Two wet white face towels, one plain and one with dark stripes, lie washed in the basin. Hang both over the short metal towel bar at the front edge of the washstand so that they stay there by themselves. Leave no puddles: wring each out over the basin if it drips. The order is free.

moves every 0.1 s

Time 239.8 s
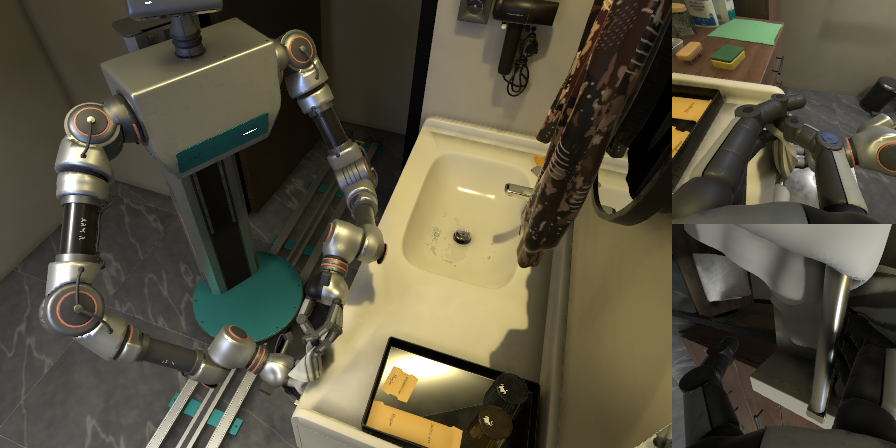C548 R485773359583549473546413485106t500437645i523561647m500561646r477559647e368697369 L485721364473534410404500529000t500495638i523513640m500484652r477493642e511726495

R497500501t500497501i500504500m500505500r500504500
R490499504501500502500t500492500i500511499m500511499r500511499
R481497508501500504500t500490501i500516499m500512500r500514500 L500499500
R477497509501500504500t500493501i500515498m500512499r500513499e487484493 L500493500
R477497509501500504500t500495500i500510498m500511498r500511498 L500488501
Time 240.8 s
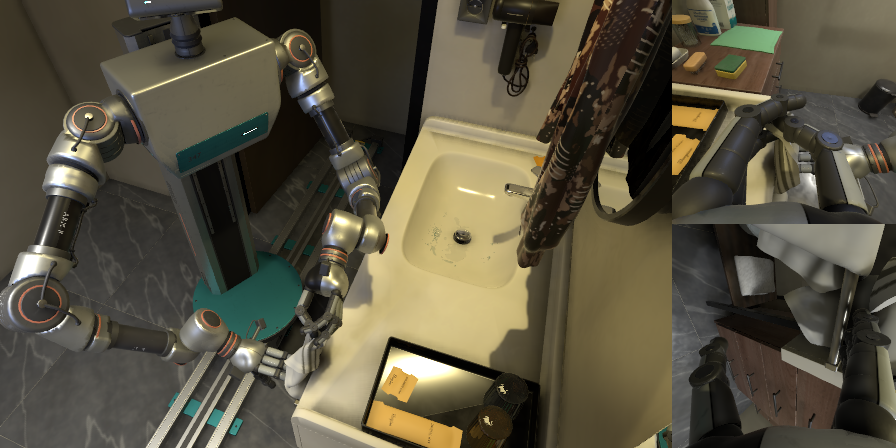C548 R464772367575561476559421481126t500424645i523580645m500575646r477575646e356684364 L485712364473534410404500529000t500495638i523513640m500484652r477493642e513723492

R465502514499500499500i500495501m500499500e470499505 Lt500501501i500493504m500523491r500493503
R461503515498500495500e464505510
R461503515498500494500 Lr500496501
R476502510499500496500i500499500 Lr500499500
hold
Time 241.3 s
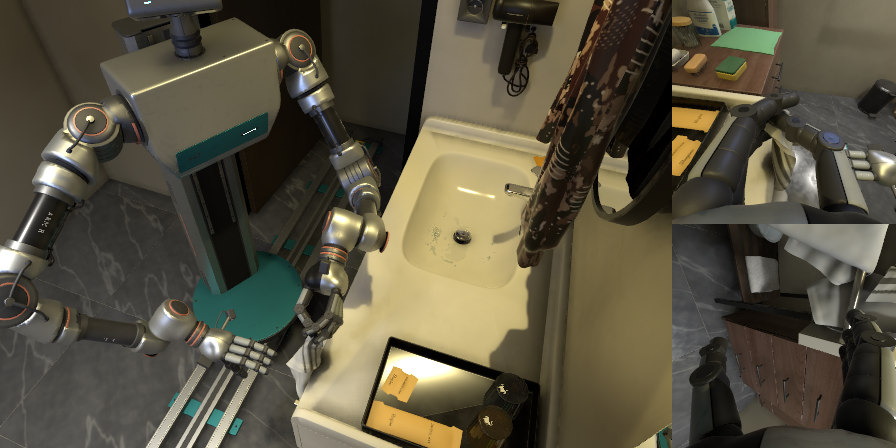C548 R445772374578556474554417483126t500424645i523574646m500574646r477574646e340686368 L485711364473534410404500529000t500497639i523507643m500485652r477487645e513723492

R501500500
hold
R499500500
hold
hold
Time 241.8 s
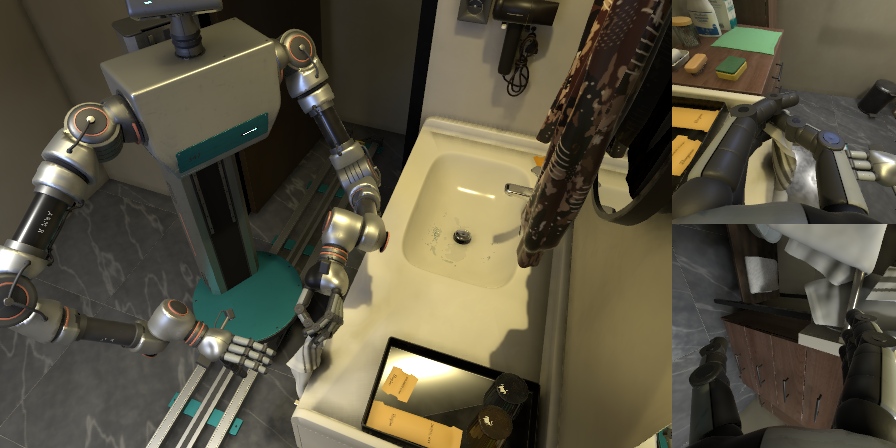C548 R445772374579556475554417483126t500424645i523574646m500574646r477574646e339686369 L485711364473534410404500529000t500497639i523506644m500485652r477487645e513723492

hold
hold
hold
hold
hold
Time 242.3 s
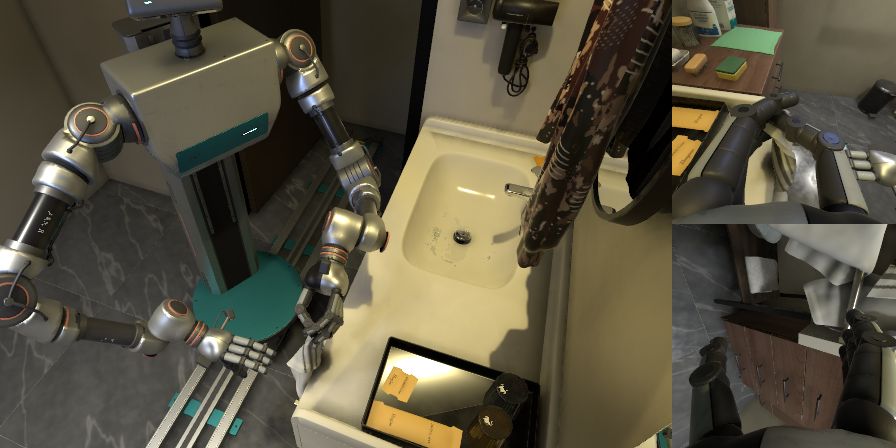C548 R445772374579556475554417483126t500424645i523574646m500574646r477574646e340686369 L485711364473534410404500529000t500497639i523506644m500485652r477487645e513723492

hold
hold
hold
hold
hold
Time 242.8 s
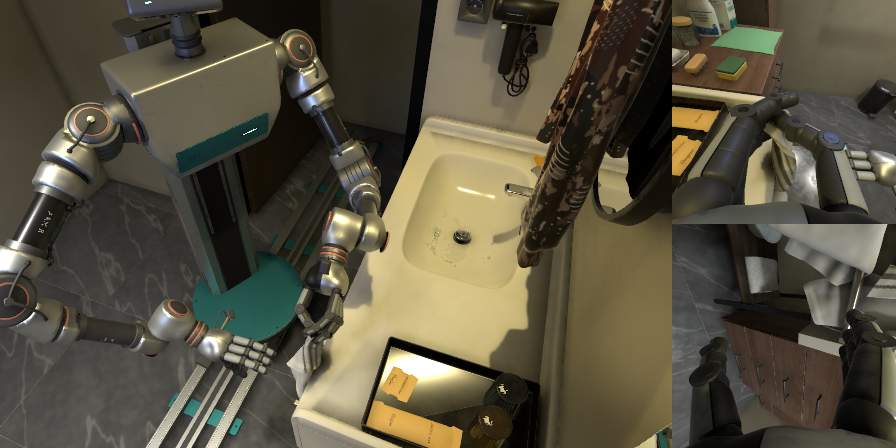C548 R445772374579556475554417483126t500424645i523574646m500574646r477574646e340686369 L485711364473534410404500529000t500497639i523506644m500485652r477487645e513723492

hold
hold
hold
R489489488500496504500 L499503500
R477479476501492507500 L497506501
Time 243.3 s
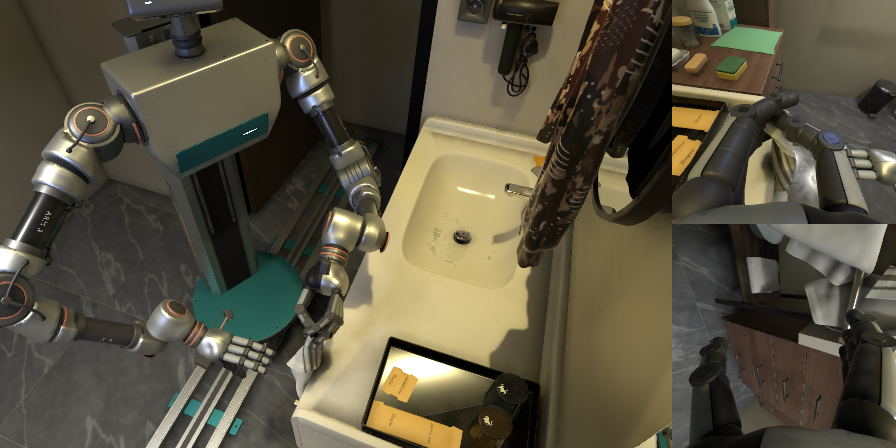C548 R445772374578557476555418484126t500424645i523574646m500574646r477574646e337683368 L485711364473534410404500529000t500497639i523506644m500485652r477487645e513723492

R475477472504491507500 L496506501
R479480474506492505500 L497506500
R489488481505495502500 L498505500
R494496488504497500500e476524522
R492497488504499500500e478527524 L500501500
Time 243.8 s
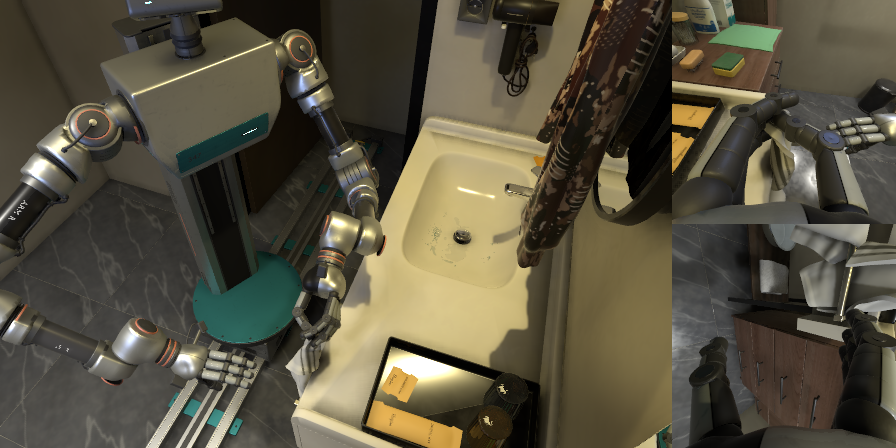C548 R435763361576565490563424486126t500424645i523574646m500574646r477574646e321680375 L484714364473534410404500529000t500497639i523506644m500485652r477487645e512725493

R491496488503499500500 L499501500t500497500i500501500m500524490r500501500
R494496490503499499500 L499502500t500495498i500503499m500525489r500503499
R497497491503499499500 L500502500t500492497i500504498m500527488r500504499
R497497491503499499500 L500502500t500490495i500505497m500528487r500505498
R497496491503499498500 Lt500487492i500505496m500531485r500506497
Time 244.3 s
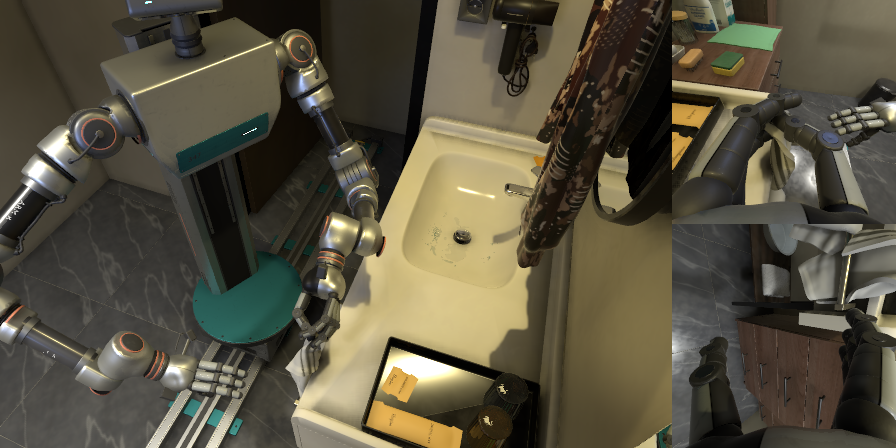C548 R431761356576565496563425482126t500424645i523574646m500574646r477574646e316686381 L483715364473534410404500529000t500496639i523510642m500485652r477489644e512725493

R493496485508499497500 L499503500t500488492i500504498r500505498
R490495476514498495500 L498505500i500502499
R490495473516498494500 L498506500
R492497476517500494500 L499507500e495504502
R493497479517501495500 L499507500
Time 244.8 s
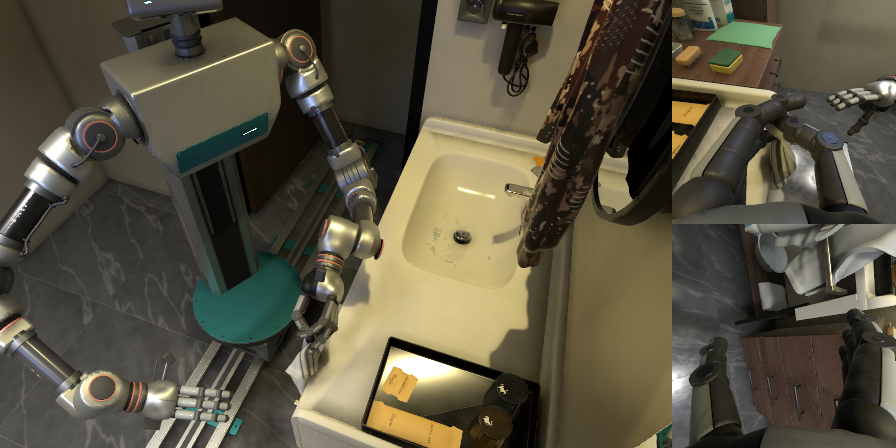C548 R427759345582556513557426465126t500424645i523574646m500574646r477574646e318692383 L483718364473534410404500529000t500495639i523513640m500484652r477493642e510726494

R493498483517501496500 L499506500
R494500485518502496500 L499506500
R495501486518503496500 L499506500
R496501486518503497500 L499506500
R495501486518502497500 L500506500
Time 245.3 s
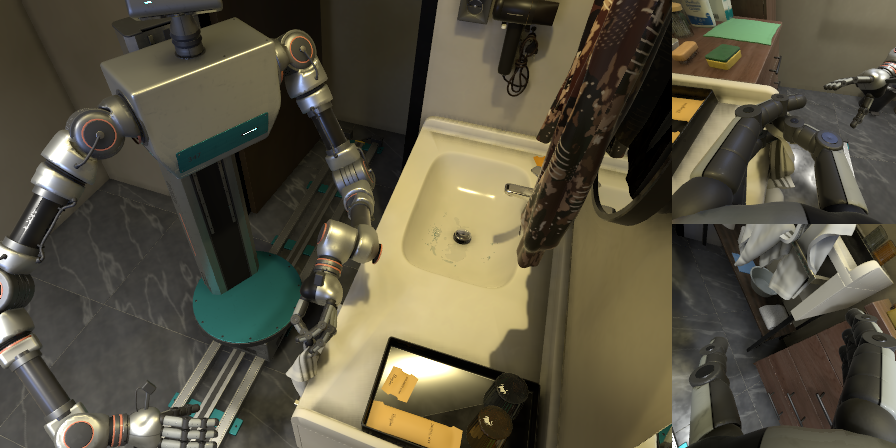C548 R424758336586542527550438439126t500424645i523574646m500574646r477574646e327698381 L482721364473534410404500529000t500495639i523513640m500484652r477493642e509727495

R495501487517502497500 L500504500
R496501488517503497500
R497501492511502498500
R499501498504501499500
hold
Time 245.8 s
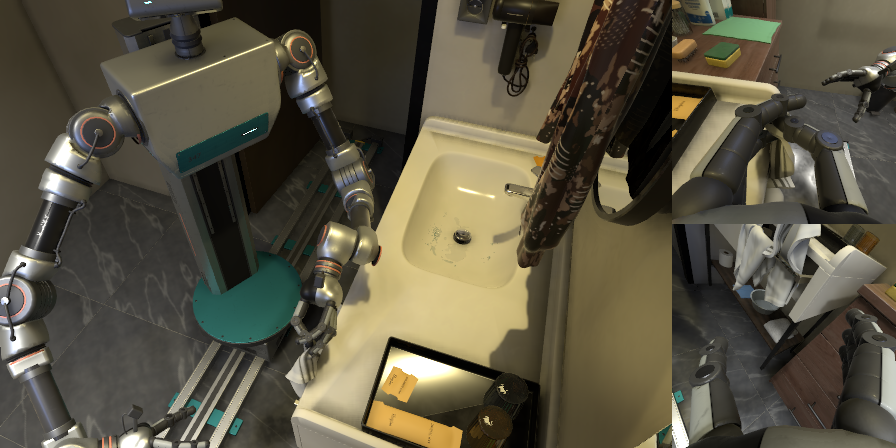C548 R422758331589531533545452424126t500424645i523574646m500574646r477574646e336703379 L482723364473534410404500529000t500495639i523513640m500484652r477493642e509727495

hold
hold
hold
hold
hold
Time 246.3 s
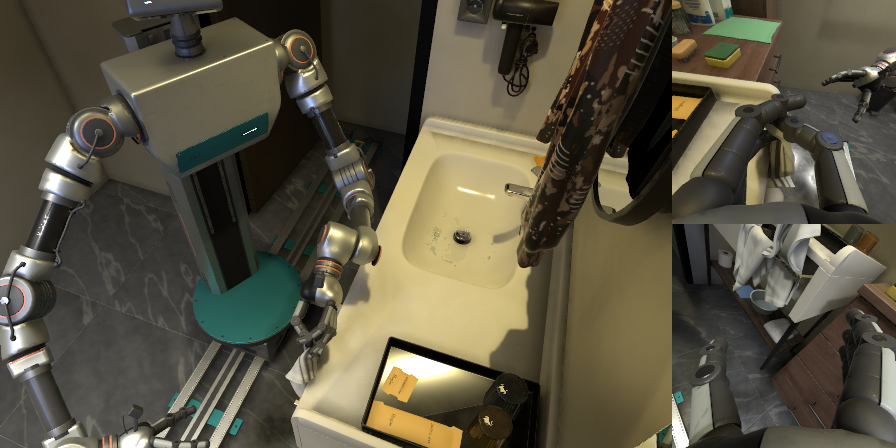C548 R422758332589531533545452424126t500424645i523574646m500574646r477574646e335703379 L482722364473534410404500529000t500495639i523513640m500484652r477493642e509727495

hold
hold
hold
hold
hold
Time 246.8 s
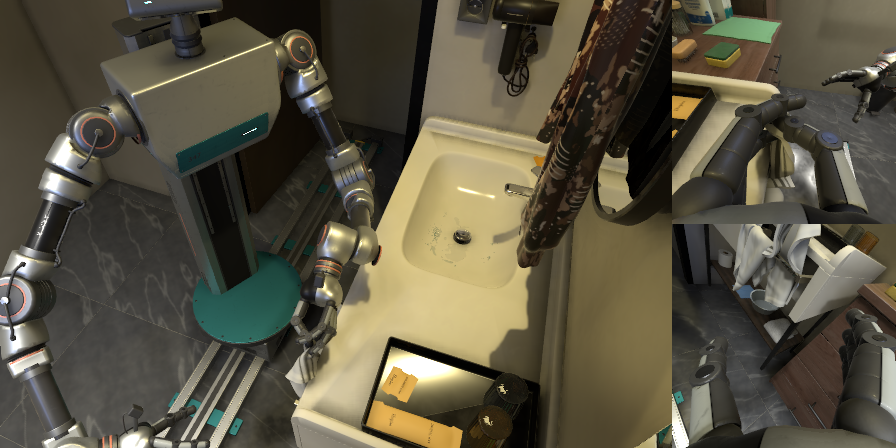C548 R422758332589531533545452424126t500424645i523574646m500574646r477574646e335703379 L482722364473534410404500529000t500495639i523513640m500484652r477493642e509727495

hold
hold
hold
L497501502500501499500
L492502503499501498500
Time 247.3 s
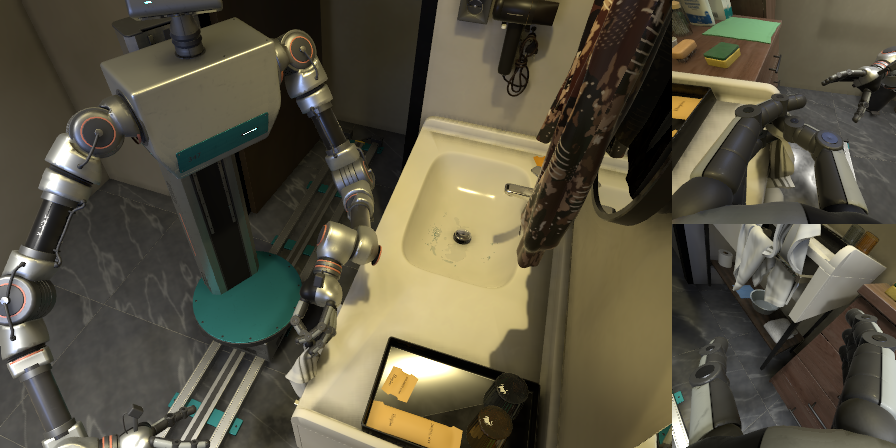C548 R422758332589531533545452424126t500424645i523574646m500574646r477574646e335703379 L481723364473534410404501529000t500495639i523513640m500484652r477493642e509727495

L488503504499502497500
L484503505499503496500
L481505506499503495500
L478507507498504494500
L477509508498504494500
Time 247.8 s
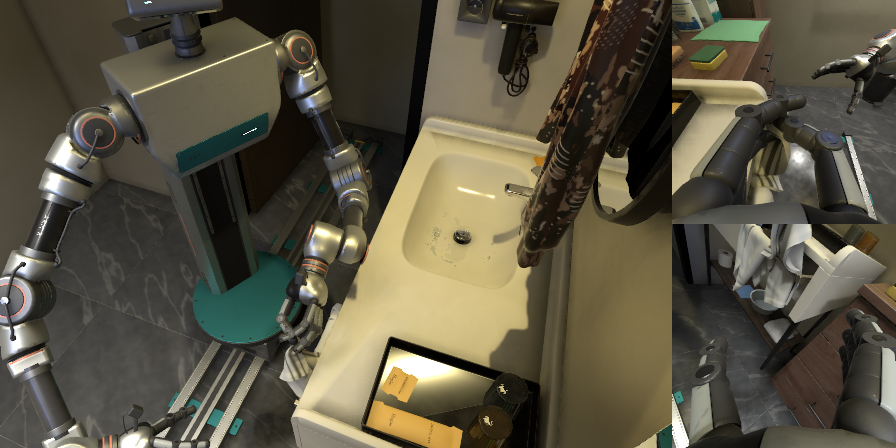C548 R422758332589531533545452424126t500424645i523574646m500574646r477574646e335703379 L472725367471534411406510534000t500495639i523513640m500484652r477493642e507729497

L478511508498504494500
L478512508498504493500e492506505
L480513507498504493500e492506505
L481516507499504494500
L483517507499503494500
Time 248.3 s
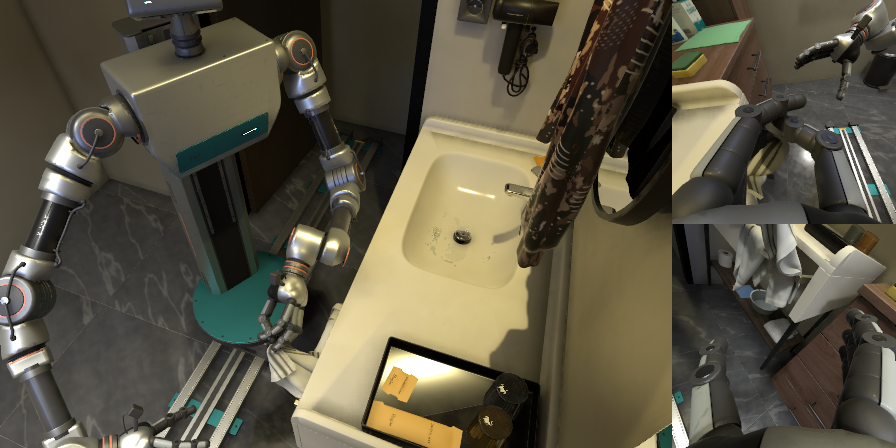C548 R422758332589531533545452424126t500424645i523574646m500574646r477574646e335703379 L460733371469535412411522540000t500495639i523513640m500484652r477493642e504732500

L484518507498503493500
L485519506498503493500
L487521505499503494500
L489521504498502494500
L490522504498502494500
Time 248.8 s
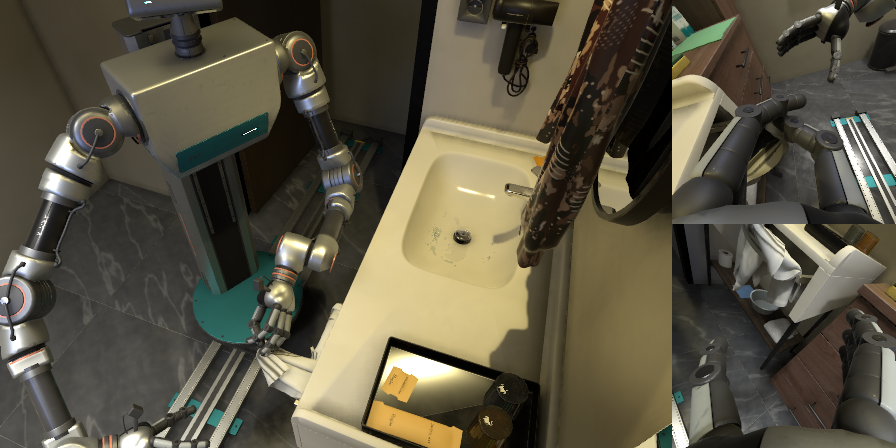C548 R422758332589531533545452424126t500424645i523574646m500574646r477574646e335703379 L453744374469536412417535543000t500495638i523513640m500484652r477493642e501734503

L491521504498502495500t500491494i500499500m500530486r500499500
L493519504499502495500t500496498i500496503m500526489r500496502
L494516503499501496500t500501501i500493504m500523491r500493503
L496513502499501497500r500494502
L497508501499501498500
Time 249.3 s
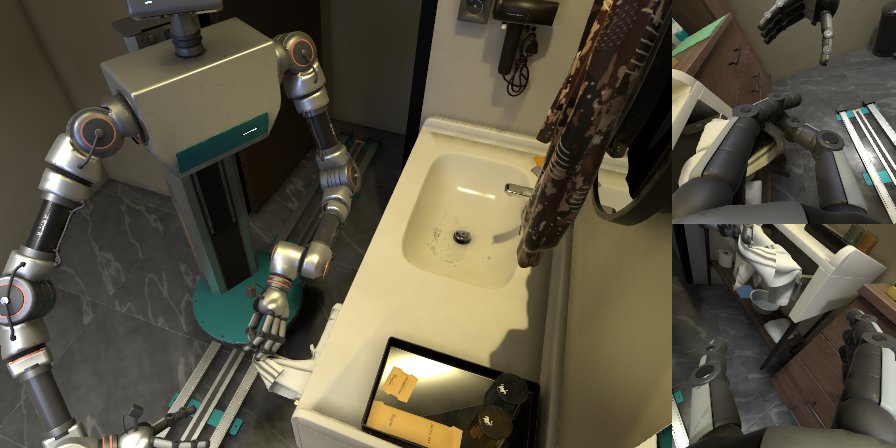C548 R422758332589531533545452424126t500424645i523574646m500574646r477574646e335703379 L449753376470536412421543544000t500496639i523508643m500484652r477488644e500735504

L498504500
hold
hold
hold
hold
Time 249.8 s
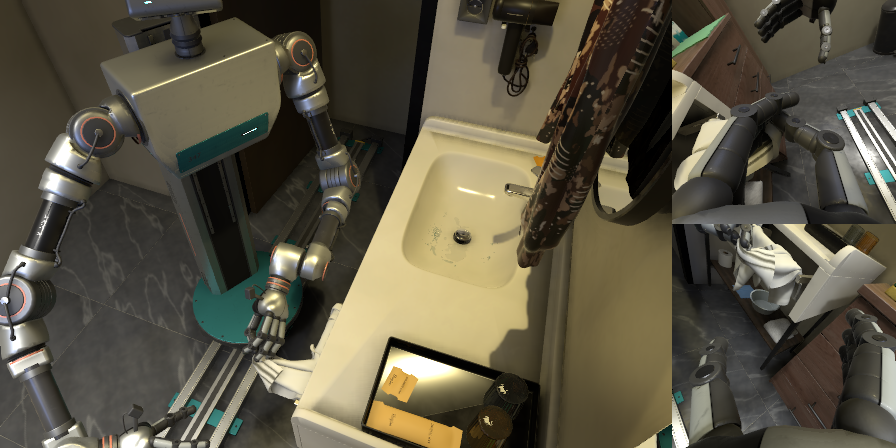C548 R422758332589531533545452424126t500424645i523574646m500574646r477574646e335703379 L449754376470536412422544544000t500497639i523507644m500485652r477487644e500735504

L500503500500500499500
L501507500499500498500
L501511500498499497500
L501515500498499496500
L502519499497500495500
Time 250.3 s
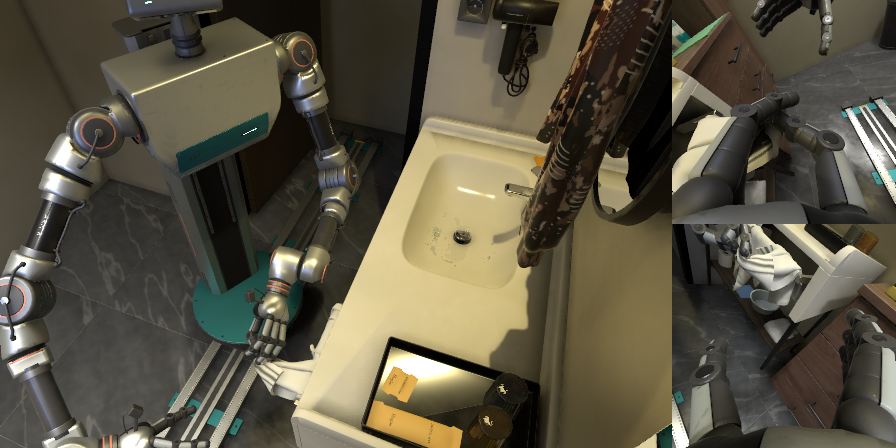C548 R422758332589531533545452424126t500424645i523574646m500574646r477574646e335703379 L449759376472535411423548543000t500497639i523507644m500485652r477487644e499736504

L503522499497499495500e491505503
L503522499497499495500e485507505
L503521499497499494500t500498500i500501500m500523490r500501500e486506504
L506521498496498494500t500499501i500499500r500500501e489504502
L507521498496497495500t500497500i500501500m500524490r500501500e492502500
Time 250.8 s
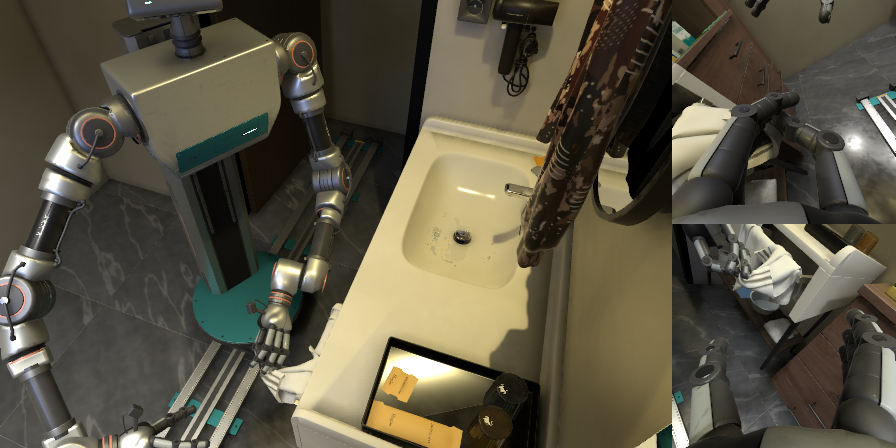C548 R422758332589531533545452424126t500424645i523574646m500574646r477574646e335703379 L452771375478532408428559538000t500496639i523507644m500485652r477487645e494738506

L508520497497497495500t500495498i500502498m500526489r500502499e494501498
L508518497497498495500t500496498i500502499m500525489e494500496
L508516497497498496500t500500501i500499500m500523490r500499500
L507513497498498496500
L506510498499498497500
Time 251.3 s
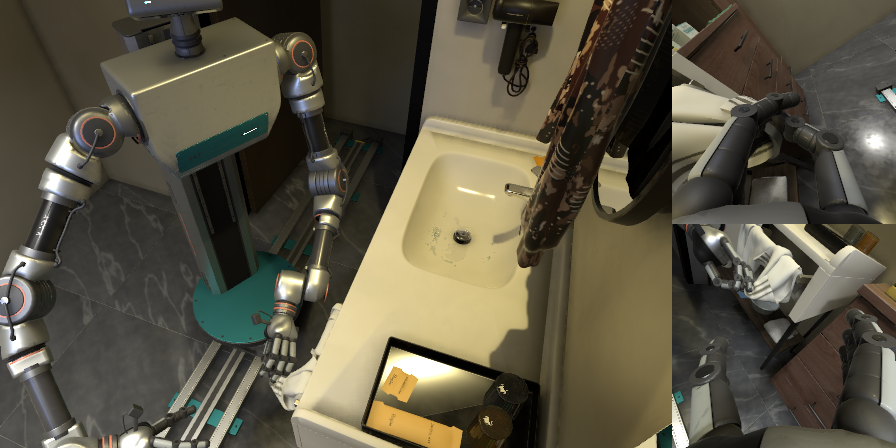C548 R422758332589531533545452424126t500424645i523574646m500574646r477574646e335703379 L456780373483528406432566532000t500496639i523507643m500484652r477487644e491738503

L504507499499499498500
hold
L500501500
hold
hold
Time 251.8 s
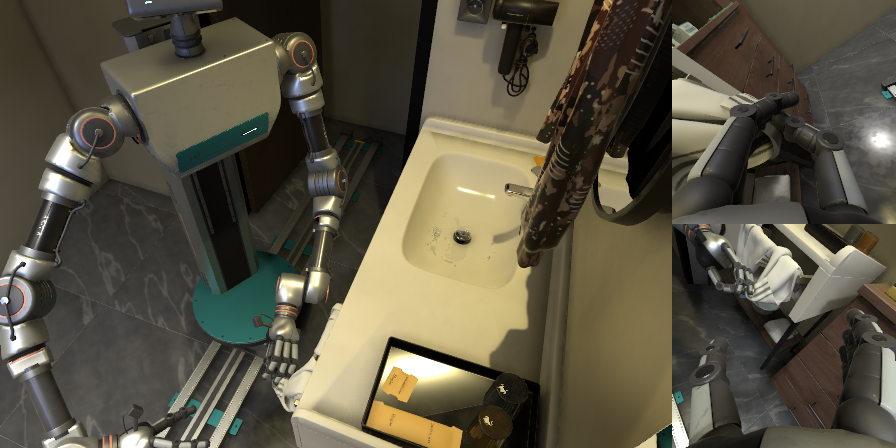C548 R422758332589531533545452424126t500424645i523574646m500574646r477574646e335703379 L457782373485528405433568530000t500496639i523506643m500484653r477487644e491738503

hold
hold
hold
L502501499500499500500
L504502498499498500500
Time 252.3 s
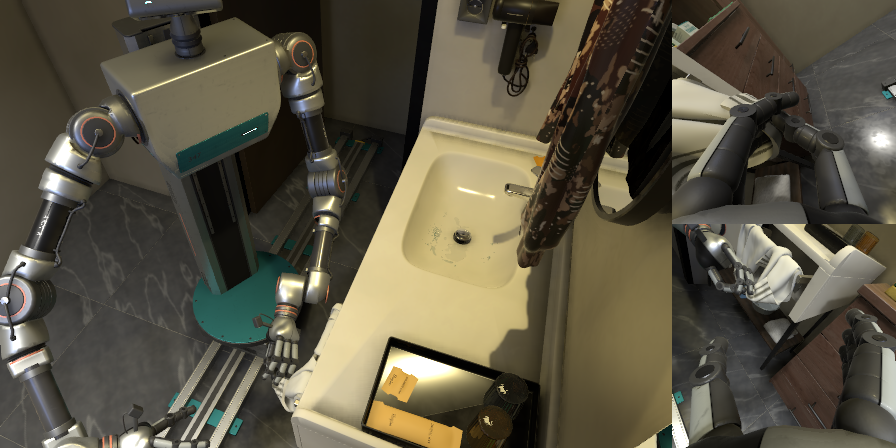C548 R422758332589531533545452424126t500424645i523574646m500574646r477574646e335703379 L457782373486528405433568530000t500496639i523506643m500484653r477487644e490738503

L504502498499497500500
L504502498499497500500
L505502499499498500500
L504502499499498500500t500501501m500522491
Lt500510504i500490503m500512494r500494501
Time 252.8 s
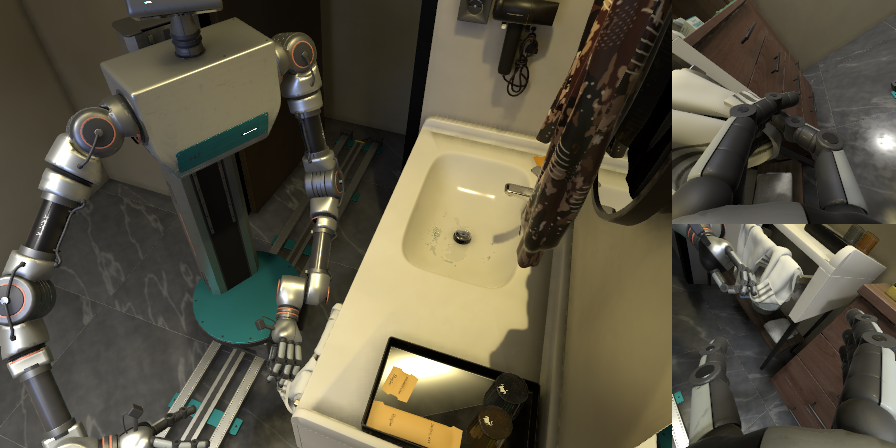C548 R422758332589531533545452424126t500424645i523574646m500574646r477574646e335703379 L460783372490526404432568525000t500496639i523506643m500484653r477487644e488738503

Lt500528506i500472504m500490497r500485502
L500501500t500536506i500461503m500484496r500479502
Lt500531504i500469501m500483497r500482502
Lt500522501i500480500m500485497
Li500491499m500491498
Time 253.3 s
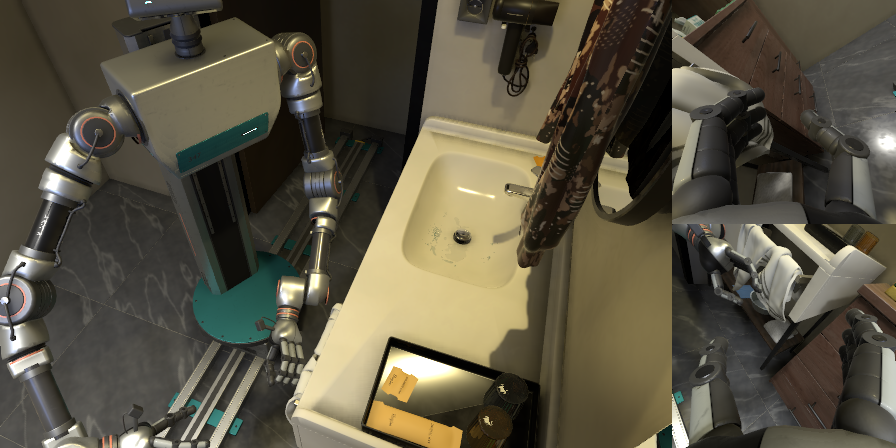C548 R422758332589531533545452424126t500424645i523574646m500574646r477574646e335703379 L460783371491526404432569525043t500531645i523468647m500470648r477466647e487738503

hold
hold
hold
hold
hold
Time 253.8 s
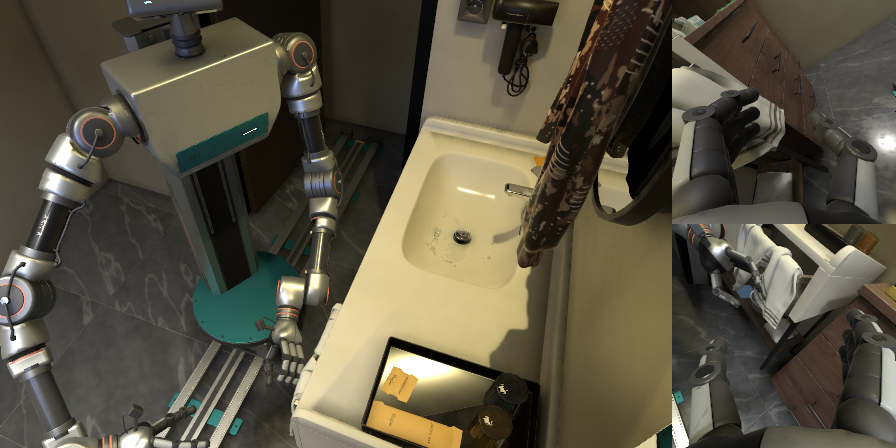C548 R422758332589531533545452424126t500424645i523574646m500574646r477574646e335703379 L460783371491526404432569525055t500537645i523464646m500464647r477464647e487738503

L501500500
hold
hold
hold
hold
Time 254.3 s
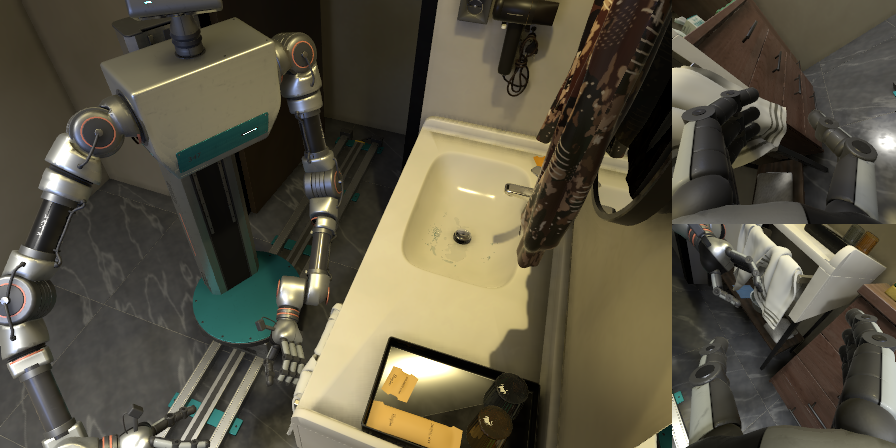C548 R422758332589531533545452424126t500424645i523574646m500574646r477574646e335703379 L460783371491526404432569525055t500538645i523464646m500464647r477464647e488738503

hold
L501500500
hold
hold
hold
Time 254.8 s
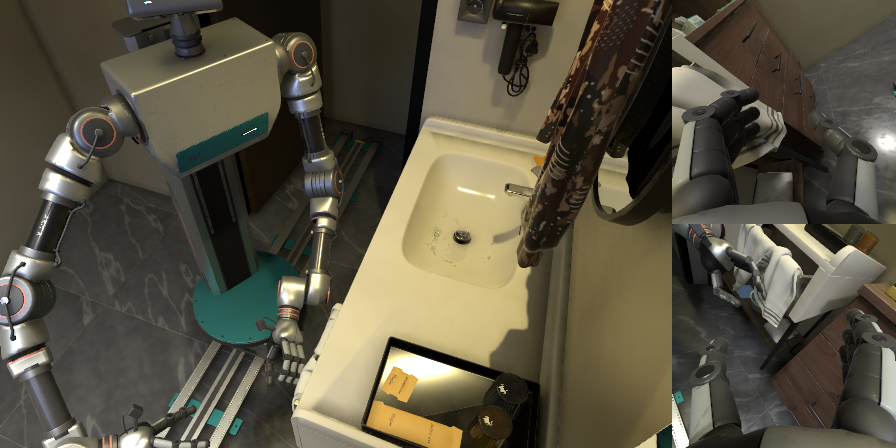C548 R422758332589531533545452424126t500424645i523574646m500574646r477574646e335703379 L460783371491526404432569525055t500538645i523464646m500464647r477464647e488738503

hold
hold
hold
hold
hold
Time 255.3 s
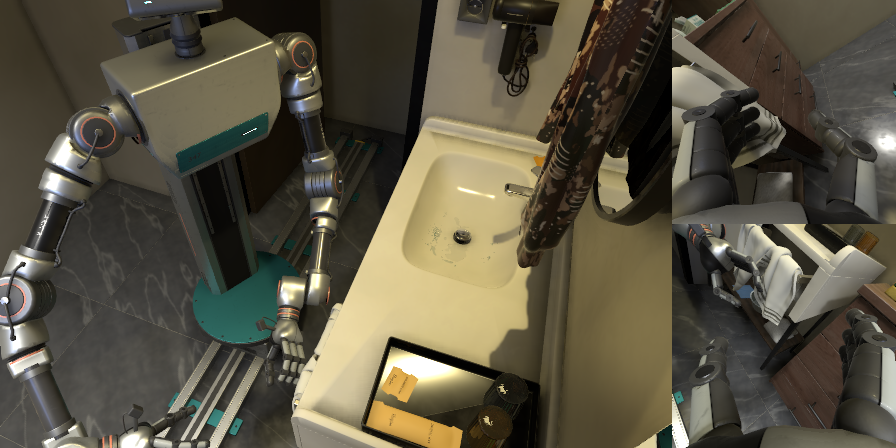C548 R422758332589531533545452424126t500424645i523574646m500574646r477574646e335703379 L460783371491526404432569525055t500538645i523464646m500464647r477464647e488738503

hold
hold
hold
hold
hold
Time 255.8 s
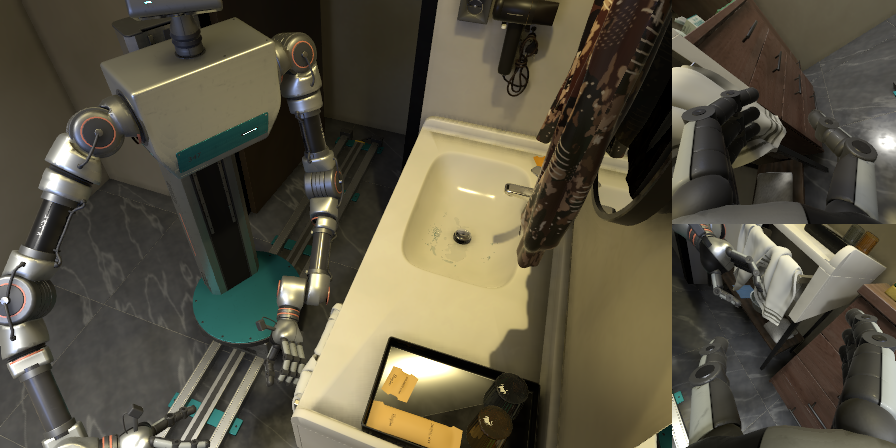C548 R422758332589531533545452424126t500424645i523574646m500574646r477574646e335703379 L460783371491526404432569525055t500538645i523464646m500464647r477464647e488738503

hold
hold
hold
hold
L496499502501501500500t500503500i500497500m500497500r500497499
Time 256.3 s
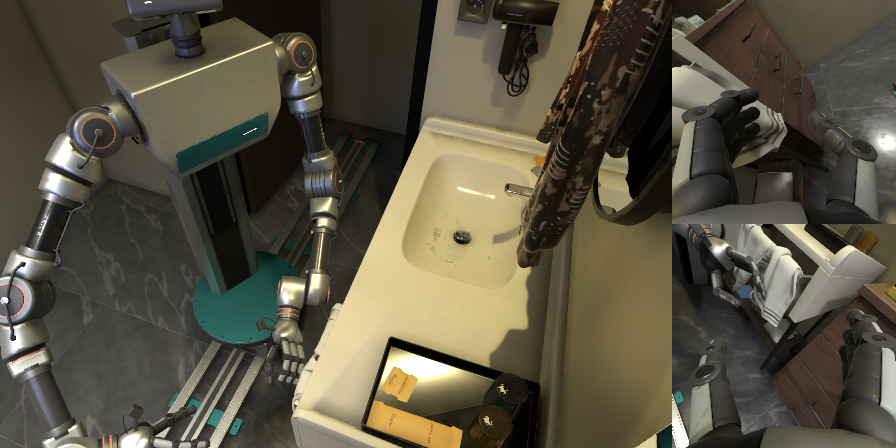C548 R422758332589531533545452424126t500424645i523574646m500574646r477574646e335703379 L460783371491526404432569525055t500538645i523464646m500464647r477464647e488738503

L490497505501502501500t500509500i500491500m500491500r500491499
L484493508502503501500t500514500i500486500m500486500r500486500
L480490510503505501500t500517500i500483500m500483500r500483500
L479485511504505502500t500518500i500482500m500482500r500482500
L479480511505505502500t500514500e489507515
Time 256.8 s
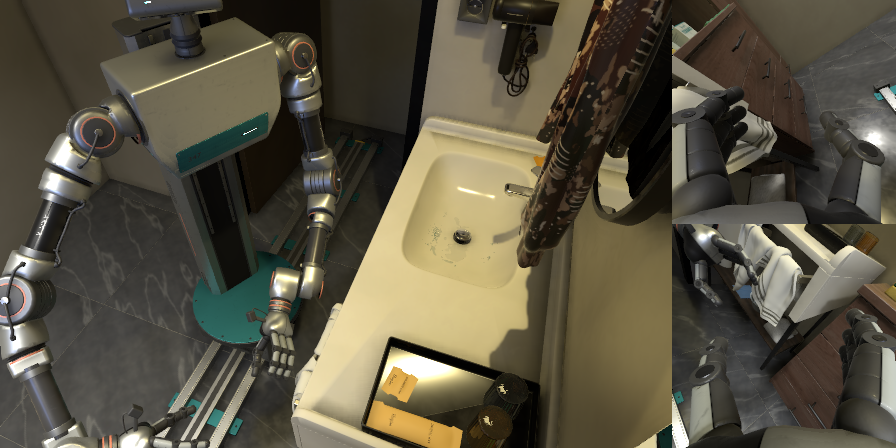C548 R422758332589531533545452424126t500424645i523574646m500574646r477574646e335703379 L453780375484529406432566532084t500551645i523449647m500449647r477449647e486740508

L479472511506505503500e483508516
L479467511507505504500i500498500e480507514
L480464511507505504500
L482463511507504504500
L486470509507503504500
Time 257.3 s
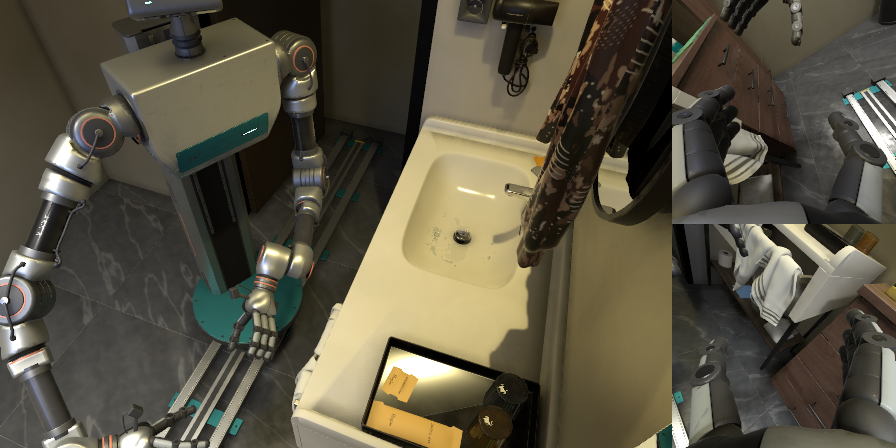C548 R422758332589531533545452424126t500424645i523574646m500574646r477574646e335703379 L440761383473541413432556547105t500562645i523439647m500439647r477439647e476744515

L489479506505502503500
L494488503
L499496501501501500500
hold
hold
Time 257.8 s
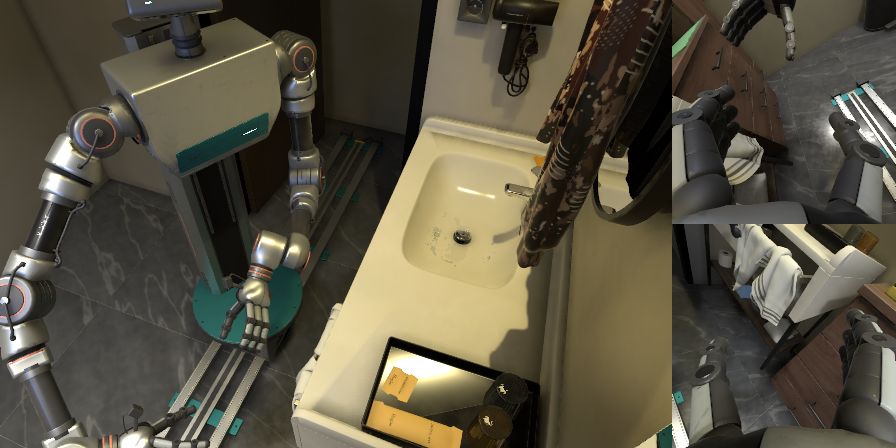C548 R422758332589531533545452424126t500424645i523574646m500574646r477574646e335703379 L437755385470544415431552551105t500563645i523439647m500439647r477439647e474744514

hold
hold
hold
hold
hold
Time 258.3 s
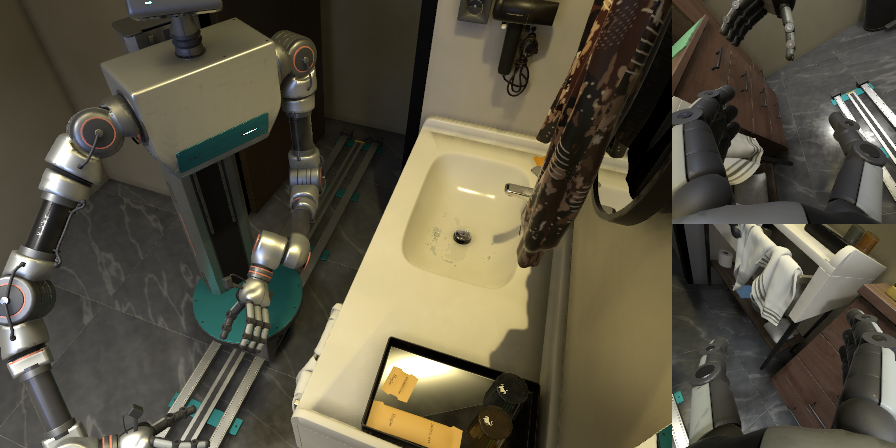C548 R422758332589531533545452424126t500424645i523574646m500574646r477574646e335703379 L437755385470544415431552551105t500563645i523439647m500439647r477439647e474744514

hold
hold
hold
hold
hold
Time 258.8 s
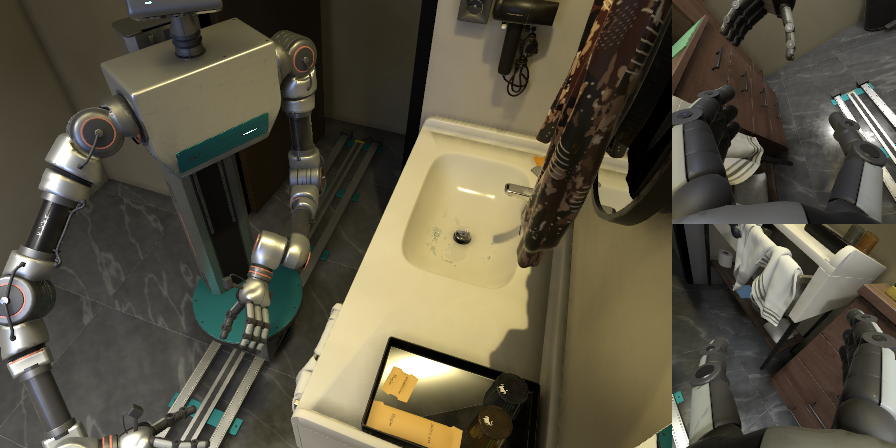C548 R422758332589531533545452424126t500424645i523574646m500574646r477574646e335703379 L437755385470544415431552551105t500563645i523439647m500439647r477439647e474744514

hold
hold
hold
hold
hold
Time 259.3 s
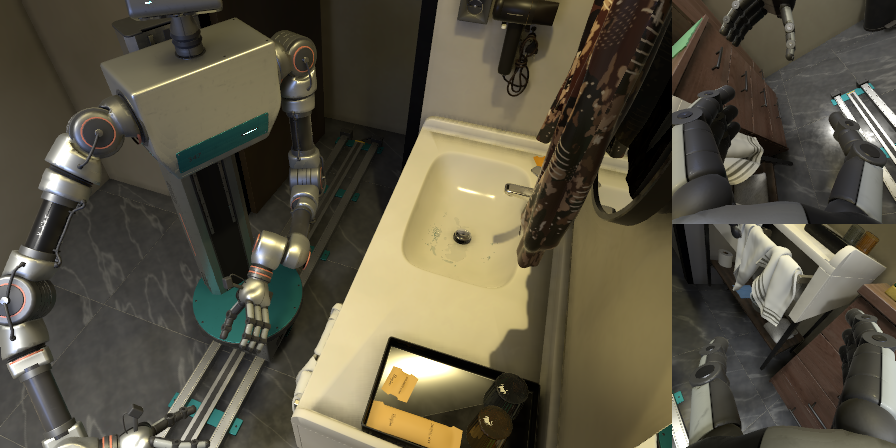C548 R422758332589531533545452424126t500424645i523574646m500574646r477574646e335703379 L437755385470544415431552551105t500563645i523439647m500439647r477439647e474744514

hold
hold
hold
hold
hold
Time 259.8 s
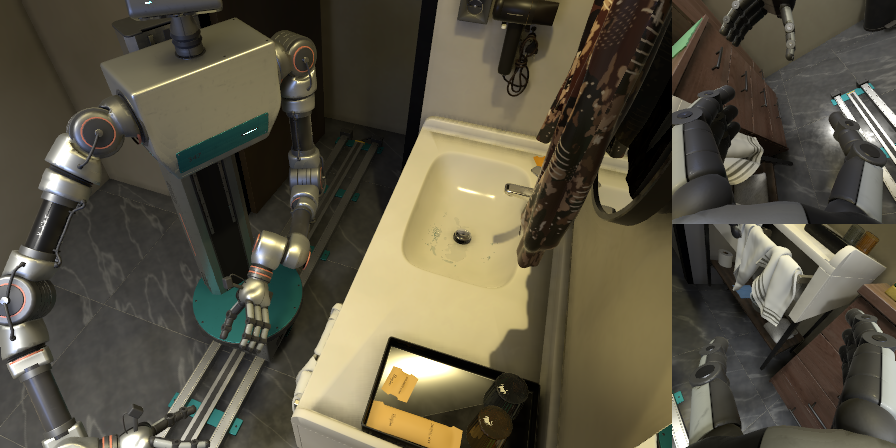C548 R422758332589531533545452424126t500424645i523574646m500574646r477574646e335703379 L437755385470544415431552551105t500563645i523439647m500439647r477439647e474744514

hold
hold
hold
hold
hold
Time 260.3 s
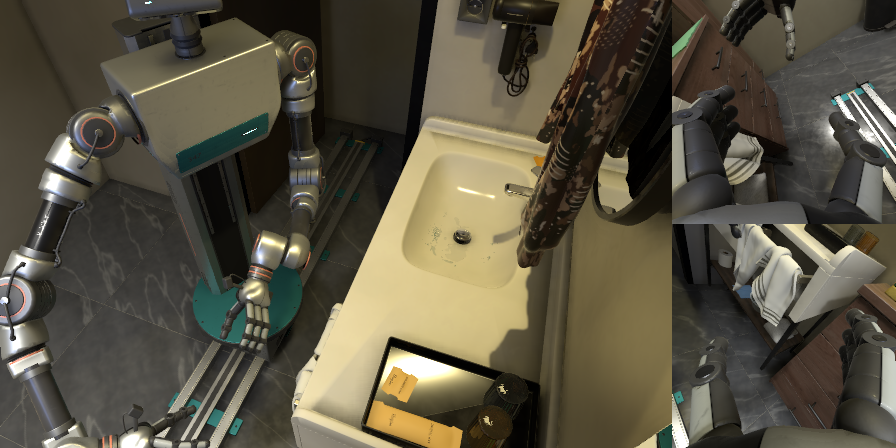C548 R422758332589531533545452424126t500424645i523574646m500574646r477574646e335703379 L437755385470544415431552551105t500563645i523439647m500439647r477439647e474744514

hold
hold
hold
hold
hold
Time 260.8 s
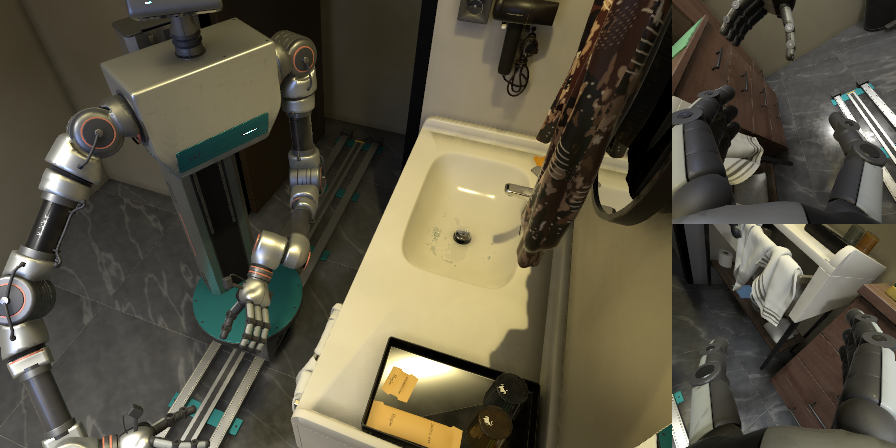C548 R422758332589531533545452424126t500424645i523574646m500574646r477574646e335703379 L437755385470544415431552551105t500563645i523439647m500439647r477439647e474744514

hold
hold
hold
hold
hold
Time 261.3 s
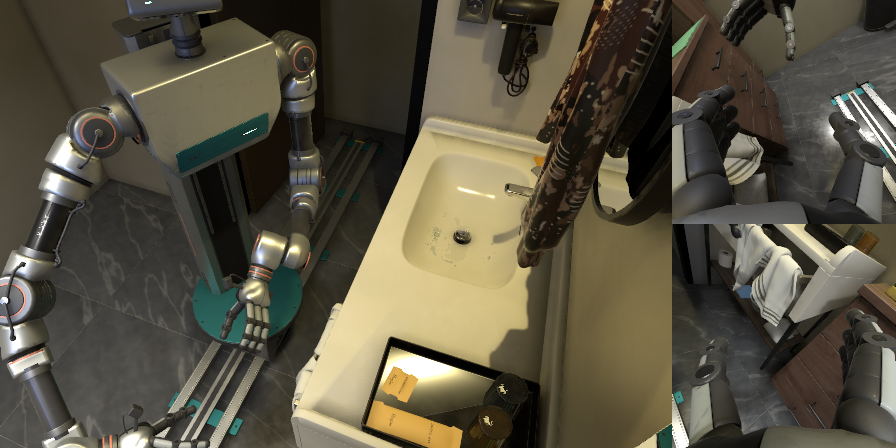C548 R422758332589531533545452424126t500424645i523574646m500574646r477574646e335703379 L437755385470544415431552551105t500563645i523439647m500439647r477439647e474744514

hold
hold
hold
hold
hold
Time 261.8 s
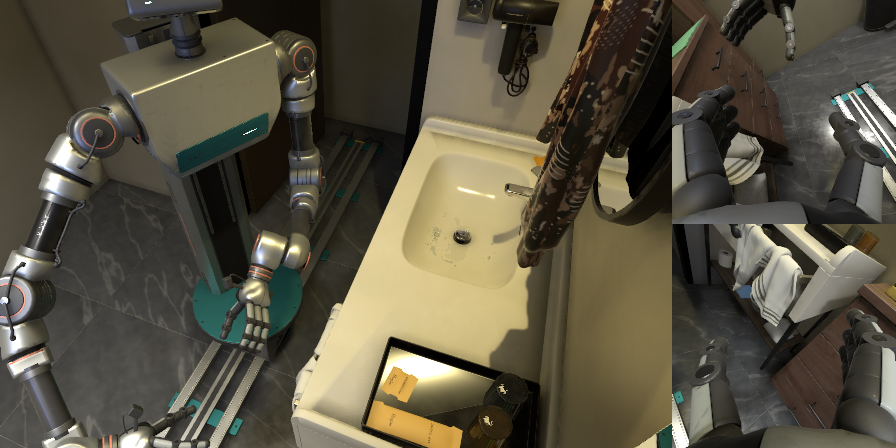C548 R422758332589531533545452424126t500424645i523574646m500574646r477574646e335703379 L437755385470544415431552551105t500563645i523439647m500439647r477439647e474744514

hold
hold
hold
hold
hold
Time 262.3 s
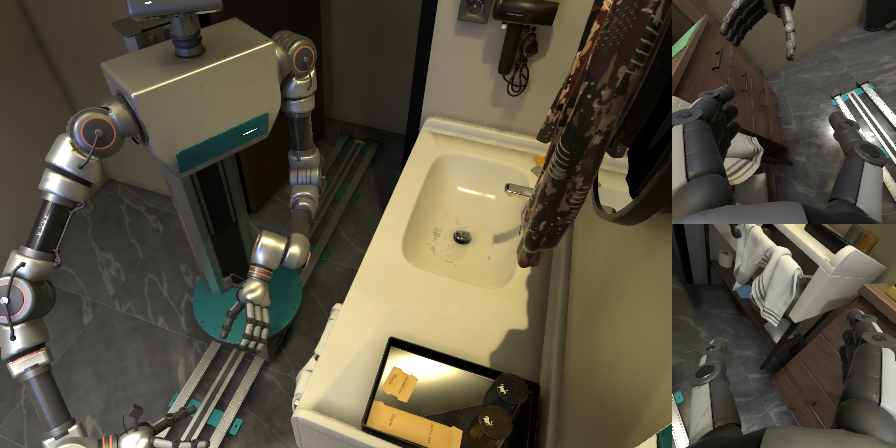C548 R422758332589531533545452424126t500424645i523574646m500574646r477574646e335703379 L437755385470544415431552551105t500563645i523439647m500439647r477439647e474744514

hold
hold
hold
hold
hold
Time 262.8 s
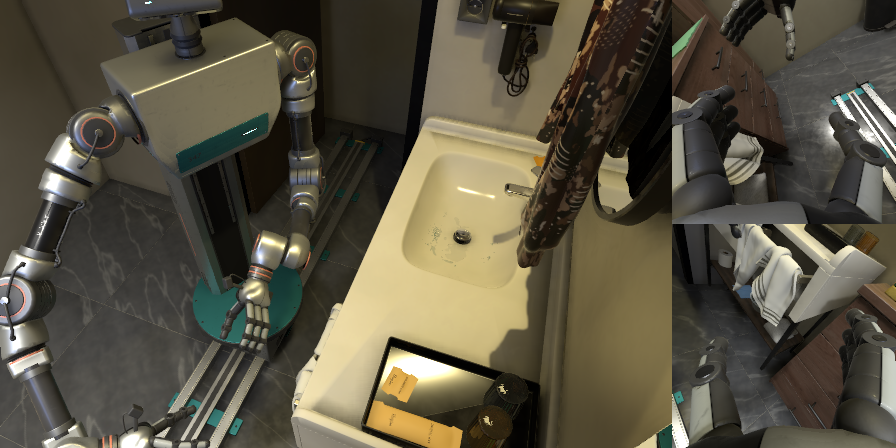C548 R422758332589531533545452424126t500424645i523574646m500574646r477574646e335703379 L437755385470544415431552551105t500563645i523439647m500439647r477439647e474744514

done
